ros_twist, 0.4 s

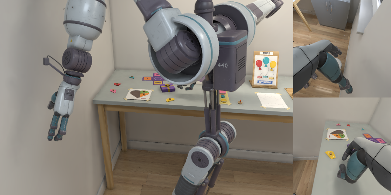R 328 -411 58, -3 38 -92, 100 9 0, 6, tips 25 39 133, 26 77 135, 9 54 93. L 365 513 272, 58 18 -80, 75 -51 42, 119, tips 21 14 152, 30 -130 154, 6 -130 154. Base. Camera -440 938 788, 56 -69 -45, -78 -62 -2

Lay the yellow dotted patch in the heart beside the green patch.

right_twist: {linear: {x: 0.056, y: 0.086, z: -0.014}, angular: {x: -0.01, y: 0.01, z: 0.00}}
right_gripper: {position: 0.006}
right_thumb: {thumb_x: 0.000, thumb_y: 0.000, thumb_z: 0.000}
right_index: {index_x: 0.000, index_y: 0.000, index_z: 0.000}
right_middle: {middle_x: 0.000, middle_y: 0.000, middle_z: 0.000}
left_twist: {linear: {x: 0.000, y: 0.000, z: 0.000}, angular: {x: 0.00, y: 0.00, z: 0.00}}
left_gripper: {position: 0.119}
left_thumb: {thumb_x: 0.000, thumb_y: 0.000, thumb_z: 0.000}
left_index: {index_x: 0.000, index_y: 0.000, index_z: 0.000}
left_middle: {middle_x: 0.000, middle_y: 0.000, middle_z: 0.000}
cmd_vel: {linear: {x: 0.000, y: 0.000}, angular: {z: 0.000}}
